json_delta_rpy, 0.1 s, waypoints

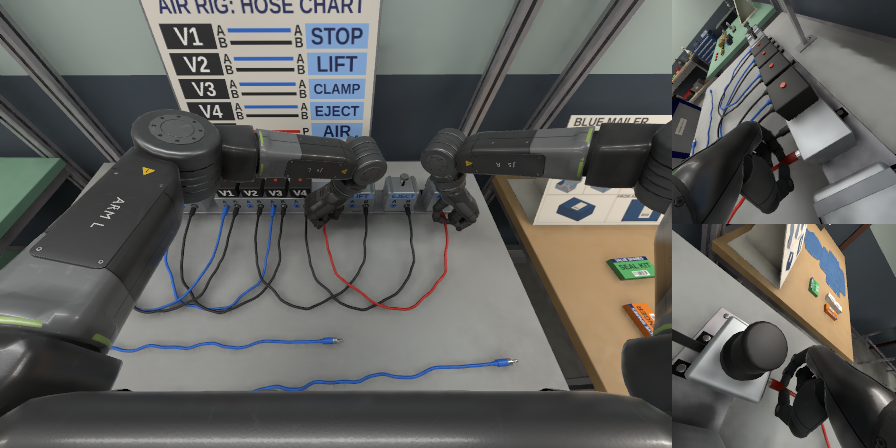R 443 -278 892, -10 19 -98, -18 -97 -17, 0, tips 16 37 107, 20 53 109, 7 46 62, -10 44 55, -23 43 50. L 456 27 891, -2 -10 -99, 5 -99 10, 0, tips 18 -38 106, 19 -54 107, 7 -44 63, -10 -42 56, -22 -41 51. Base. Head 0 54. Camera 69 -2 1425, 58 0 -82, 0 -100 0

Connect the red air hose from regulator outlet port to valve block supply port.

{"right": {"position": {"x": 5.6, "y": 0.3, "z": -0.8}, "rotation": {"roll": 0.0, "pitch": -0.1, "yaw": 0.0}, "thumb": {"thumb_x": 2.5, "thumb_y": 12.7, "thumb_z": -7.2}, "index": {"index_x": 0.6, "index_y": -12.9, "index_z": -8.2}, "middle": {"middle_x": 0.0, "middle_y": 0.0, "middle_z": 0.1}, "ring": {"ring_x": 0.0, "ring_y": 0.5, "ring_z": -0.3}, "little": {"little_x": 0.4, "little_y": 0.0, "little_z": 0.0}}, "left": {"position": {"x": 4.3, "y": 0.9, "z": 1.1}, "rotation": {"roll": 0.1, "pitch": -0.1, "yaw": 0.1}, "grip": 0.01, "thumb": {"thumb_x": 3.3, "thumb_y": -22.0, "thumb_z": -15.4}, "index": {"index_x": 5.0, "index_y": 21.1, "index_z": -16.0}, "middle": {"middle_x": 0.0, "middle_y": 0.0, "middle_z": -0.1}, "ring": {"ring_x": -0.2, "ring_y": 0.6, "ring_z": 0.1}, "little": {"little_x": 0.8, "little_y": 1.0, "little_z": 0.6}}, "base": {"forward": -0.1, "left": 0.0, "turn_left": 0.0}, "head": {"pan": -0.1, "tilt": -0.1}}
